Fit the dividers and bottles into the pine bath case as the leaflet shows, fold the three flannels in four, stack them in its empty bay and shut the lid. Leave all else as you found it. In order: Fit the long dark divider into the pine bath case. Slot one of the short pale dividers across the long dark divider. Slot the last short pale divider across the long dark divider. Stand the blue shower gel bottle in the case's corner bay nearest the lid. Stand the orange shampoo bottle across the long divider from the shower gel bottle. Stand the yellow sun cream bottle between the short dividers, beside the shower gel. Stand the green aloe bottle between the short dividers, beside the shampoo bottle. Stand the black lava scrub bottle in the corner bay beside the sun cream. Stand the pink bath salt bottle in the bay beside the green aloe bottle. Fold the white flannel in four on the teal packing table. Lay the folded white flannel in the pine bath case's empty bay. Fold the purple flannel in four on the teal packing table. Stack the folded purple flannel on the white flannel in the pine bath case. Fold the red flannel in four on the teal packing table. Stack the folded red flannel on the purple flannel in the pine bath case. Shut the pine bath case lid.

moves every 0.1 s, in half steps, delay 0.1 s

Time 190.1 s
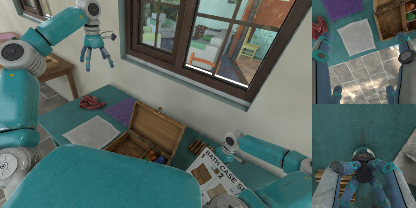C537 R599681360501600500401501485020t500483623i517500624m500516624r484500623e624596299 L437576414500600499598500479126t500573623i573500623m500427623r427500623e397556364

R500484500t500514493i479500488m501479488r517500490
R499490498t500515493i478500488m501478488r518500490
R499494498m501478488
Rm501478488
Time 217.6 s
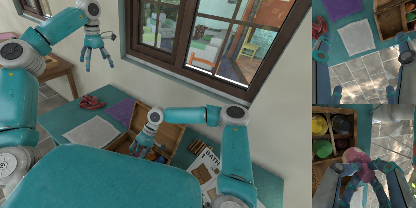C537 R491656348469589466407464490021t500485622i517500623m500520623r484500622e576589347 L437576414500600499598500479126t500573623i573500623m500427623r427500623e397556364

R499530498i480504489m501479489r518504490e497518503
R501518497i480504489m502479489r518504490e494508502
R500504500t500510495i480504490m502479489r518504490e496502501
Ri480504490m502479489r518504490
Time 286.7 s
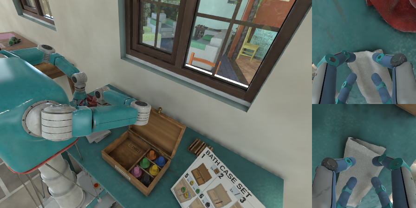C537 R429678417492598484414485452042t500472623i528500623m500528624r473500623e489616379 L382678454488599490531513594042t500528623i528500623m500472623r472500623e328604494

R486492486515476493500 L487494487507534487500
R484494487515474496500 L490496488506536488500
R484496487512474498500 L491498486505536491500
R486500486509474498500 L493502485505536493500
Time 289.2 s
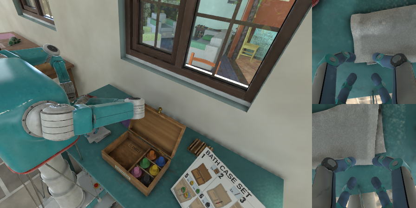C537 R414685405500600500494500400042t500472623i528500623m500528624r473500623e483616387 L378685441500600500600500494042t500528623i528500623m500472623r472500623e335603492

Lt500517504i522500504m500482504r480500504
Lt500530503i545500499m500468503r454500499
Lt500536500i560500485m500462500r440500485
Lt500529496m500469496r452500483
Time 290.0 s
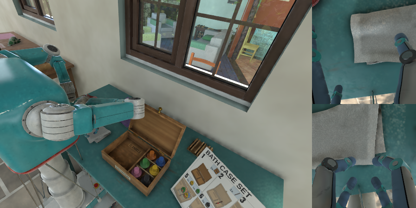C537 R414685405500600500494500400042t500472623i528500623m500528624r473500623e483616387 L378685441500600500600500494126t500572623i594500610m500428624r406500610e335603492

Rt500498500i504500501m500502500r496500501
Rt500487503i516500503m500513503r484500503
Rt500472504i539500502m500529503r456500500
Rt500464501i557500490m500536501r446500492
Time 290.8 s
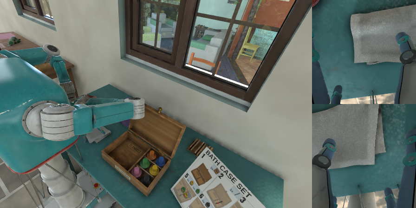C537 R414685405500600500494500400126t500431624i587500615m500570624r411500614e483616387 L378685441500600500600500494126t500573623i596500608m500428623r404500609e335603492

Rt500498499i508500494r495500496
Rt500510500m500493500 Lt500490501m500508500
Rt500513500m500489500 Lt500486501m500511500
R500500497m500489499 L499500498m500511499
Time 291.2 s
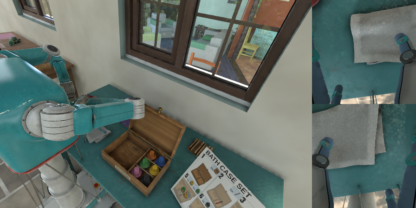C537 R414685405500600500494500400123t500432624i595500609m500568624r404500609e483616387 L378685441500600500600500494123t500568623i596500608m500432624r404500609e335603492

R500502497502500499500t500508499m500491499 L499502498500500497500t500492499m500510499
R499504498t500506499m500490499 L499504498t500494499m500510499
R499506498503500500500t500506500m500489500 L499504498m500512500
R500506500t500506500m500488500 L500506497500500497500t500495500m500512500
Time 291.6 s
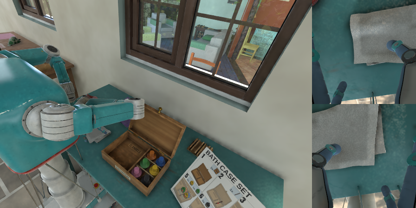C537 R414686404500600501494501400099t500443623i596500609m500555623r404500608e483616387 L378686441501600500600499494098t500556623i596500608m500445623r404500609e335604492

R502506499503500500500t500507500m500488500 L500506497t500494500m500513500
R499506498t500507500m500488500 L497508497500500497500t500492500m500512500
R499508498502500499500t500507500m500488500 L499508498500500497500t500492500m500512500
R500508497502500499500t500507500m500488500 L499508498499500496500t500492500m500512500
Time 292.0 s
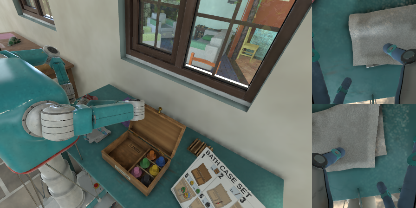C537 R414688404500600502494502400078t500451623i596500609m500542623r404500608e483617386 L378688440503600500600497494076t500549623i596500608m500459623r404500609e334606492

R502508499503500500500t500507500m500488500 L499506498t500493500m500512500
R500506500503500500500t500510500m500490500 L499506498500500497500t500490500m500507500
R499506498t500512500m500495500 L499506498500500497500t500488500m500505500
R500506497502500499500t500512500m500496500 L497506497500500497500t500488500m500504500
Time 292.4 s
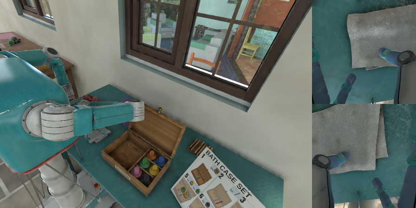C537 R414690404500600504494504400055t500461623i596500609m500529623r404500608e483619386 L378690440505600500600495494055t500539623i596500608m500470623r404500609e333607492

R500504497503500500500t500506500 L499504498t500496500m500502500
R499502498503500500500t500505499i499500501m500489497r501500501 L500502497t500495499i498500502m500512497r501500501
Rt500503500i500500499m500499500r499500500 Lt500497500i500500501m500501500r500500499
R500498500t500506499i499500500m500493498r501500501 Lt500493498i499500501m500508497r501500501
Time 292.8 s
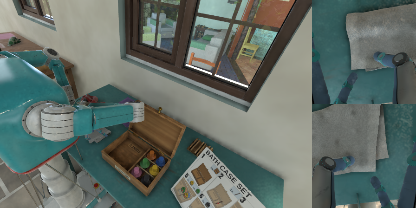C537 R414691404500600505494505400040t500470623i596500609m500524622r404500609e483619385 L378691440506600500600494494040t500530623i596500609m500477622r404500609e333609492

Rt500513496i497500503m500486494r504500504 Lt500486495i497500502m500515493r503500503
Rt500501501i501500499m500503501r501500500 Lt500499501i501500499m500496501r498500498
Rt500498501m500507502r498500498 Lt500503502r498500498
Li502500498
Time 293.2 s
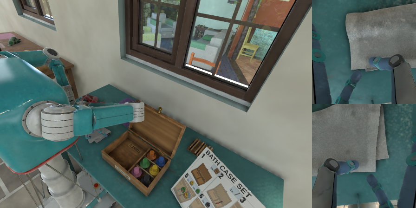C537 R415691404500600505494505400027t500478622i595500609m500518621r407500611e483619385 L378691440506600500600494494026t500522621i593500612m500483620r405500610e333609492

Ri503500497 Li503500497
Ri503500497 Li503500497
Li503500497
R499498498i503500497
Li503500497
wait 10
R499500498 L499500498
R499502498 L499502498
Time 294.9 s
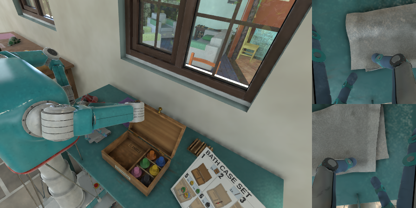C537 R415691404500600505494505400039t500474623i593500611m500526623r404500608e483620385 L378691440506600500600494494040t500527623i593500612m500474623r404500608e333609492

R500506500 L499506498500500497500
R500510500 L500508500
R499516498 L498512501
R499518498 L499516498
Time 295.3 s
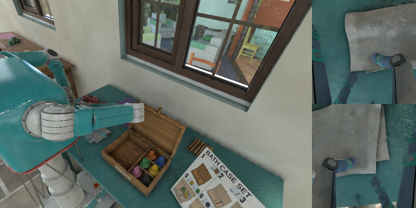C537 R415693404500600505494505400039t500474623i593500611m500526623r404500608e482620385 L378693440508600500600492494040t500527623i593500612m500474623r404500608e332610492

R500516500 L499516498
R500512500 L499510498
R499508498 L497506500
hold
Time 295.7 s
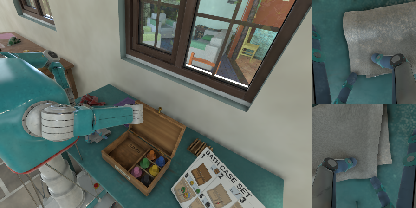C537 R415697405500600505494505400039t500474623i593500611m500526623r404500608e482623384 L378696440508600500600492494040t500527623i593500612m500474623r404500608e332612491

L500500500
R500498500
hold
hold
hold
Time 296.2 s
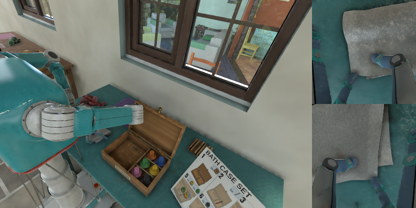C537 R415697405500600505494505400039t500474623i593500611m500526623r404500608e482623384 L378697440508600500600492494040t500527623i593500612m500474623r404500608e332613491

R500500497 L499500498
R499502498
R499502498 L499502498
R500502500 L500502500
R500502500 L500502500
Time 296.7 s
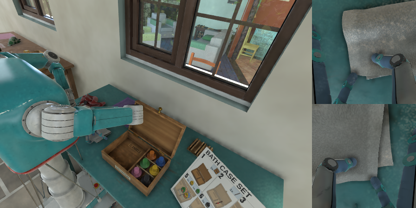C537 R415698404500600505494505400039t500474623i593500611m500526623r404500608e481623384 L378697440508600500600492494039t500527623i593500612m500474623r404500608e332613491

R500502500 L499502498
R499502498 L499502498
hold
Rt500499501
R500502500
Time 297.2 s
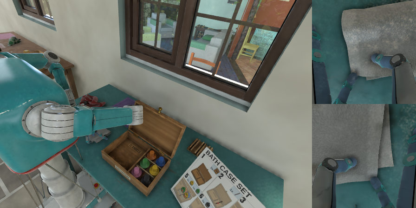C537 R415699404500600505494505400039t500474623i593500611m500526623r404500608e481624384 L378698440508600500600492494039t500526623i593500612m500474623r404500608e332614491

Lm500499501
Rm500501501
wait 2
Rt500505500i503500497m500496501 Lt500495500m500504500
Rm500496500 Lm500505500
R500500500t500506500m500495500 L500502500t500495500
Rt500506500m500495500 Lt500495500m500504500
Rt500506499m500495500 Lt500494500m500504501
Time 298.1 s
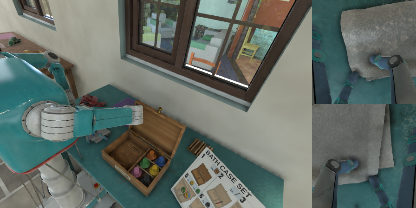C537 R415699405500600505494505400031t500478624i593500612m500522623r404500608e481624384 L378698440508600500600492494031t500523623i593500612m500478623r404500608e332614491

R500502497t500506499m500495500 Lm500504501
Rt500502499m500495500 Lt500499499m500504500
Rm500495500 Lm500505500
Rm500495500 Lm500505500
